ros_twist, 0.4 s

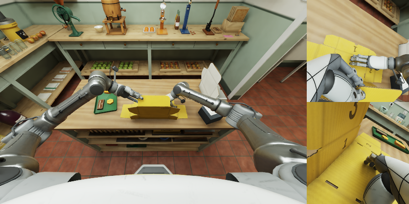R 581 -88 795, -11 -1 -99, 0 100 -2, 104, tips 6 -40 114, 25 143 112, 5 146 110, -11 143 108. L 506 71 1025, -37 -89 -28, -61 0 80, 0, tips 17 -42 134, 25 -56 135, 6 -56 135, -12 -56 131. Base. Head 0 52. Camera 127 0 1476, 61 0 -79, 0 -100 0

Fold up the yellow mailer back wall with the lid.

right_twist: {linear: {x: 0.000, y: 0.001, z: 0.000}, angular: {x: 0.00, y: 0.00, z: 0.00}}
right_gripper: {position: 0.104}
right_thumb: {thumb_x: 0.000, thumb_y: 0.000, thumb_z: 0.000}
right_index: {index_x: 0.000, index_y: 0.000, index_z: 0.000}
right_middle: {middle_x: 0.003, middle_y: -0.005, middle_z: 0.001}
right_ring: {ring_x: 0.000, ring_y: 0.000, ring_z: 0.000}
left_twist: {linear: {x: -0.003, y: 0.000, z: 0.004}, angular: {x: 0.00, y: -0.07, z: -0.01}}
left_gripper: {position: 0.000}
left_thumb: {thumb_x: 0.003, thumb_y: 0.050, thumb_z: 0.020}
left_index: {index_x: 0.004, index_y: -0.021, index_z: 0.008}
left_middle: {middle_x: -0.001, middle_y: -0.021, middle_z: 0.009}
left_ring: {ring_x: -0.001, ring_y: -0.014, ring_z: 0.004}
cmd_vel: {linear: {x: 0.000, y: 0.000}, angular: {z: 0.000}}
head: {pan: 0.00, tilt: 0.00}
